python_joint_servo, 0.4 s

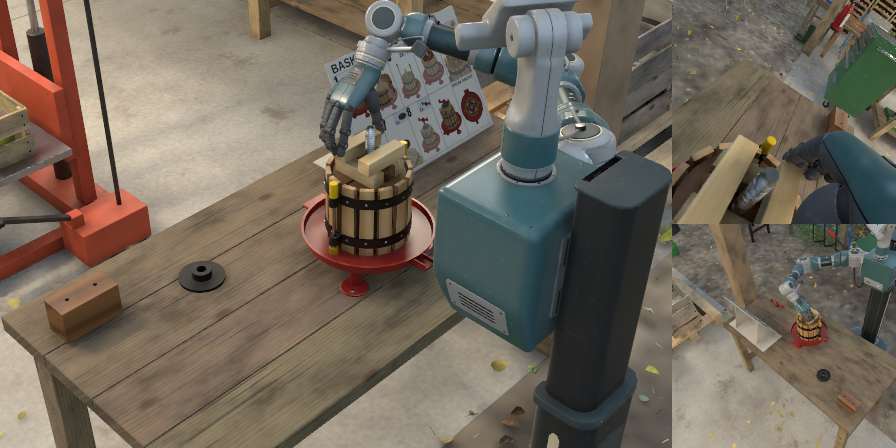R joints 79 51 -69 80 118 -87 -58, 540 -185 260, -13 3 -99, 0 100 3, 96, tips 15 -11 123, 21 101 126, 4 100 126, -12 97 122, -28 98 106. Torso joints 652. Base. Camera -572 988 1258, 57 -57 -59, -71 -71 0
arm.servo_j([1.379, 0.886, -1.210, 1.394, 2.055, -1.525, -1.008])
arm.gripper.move(0.096)
arm.move_thumb(0.015, -0.011, 0.123)
arm.move_index(0.021, 0.101, 0.126)
arm.move_middle(0.004, 0.100, 0.126)
arm.move_ring(-0.012, 0.097, 0.122)
arm.move_little(-0.028, 0.098, 0.106)
torso.move(0.652)
base.move(0.000, 0.000, 0.000)

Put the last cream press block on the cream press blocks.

arm.servo_j([1.371, 0.885, -1.211, 1.394, 2.052, -1.520, -1.012])
arm.gripper.move(0.082)
arm.move_thumb(0.014, 0.017, 0.127)
arm.move_index(0.021, 0.084, 0.129)
arm.move_middle(0.004, 0.091, 0.126)
